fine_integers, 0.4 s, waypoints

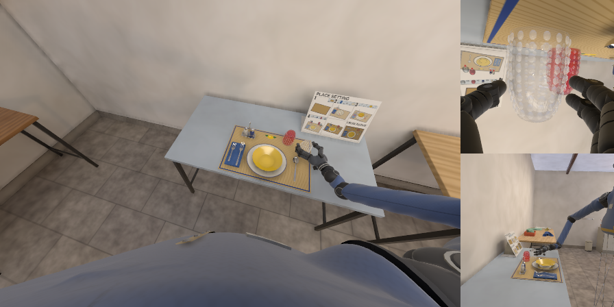R 801 -465 80, 94 29 -16, -30 96 0, 94, tips 0 -59 177, 15 57 178, -15 57 178. Base. Head 4 55. Camera 127 -4 912, 57 5 -82, 7 -100 -1
80079,-46542,8010,-2587,17207,2222,9352,0,-5874,17690,1517,5745,17821,-1517,5713,17838,0,0,0,749,9643

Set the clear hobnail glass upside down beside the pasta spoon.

75757,-47896,9139,-2642,17311,2163,9397,0,-5845,17687,1517,5768,17814,-1517,5754,17838,-12,25,0,733,9643
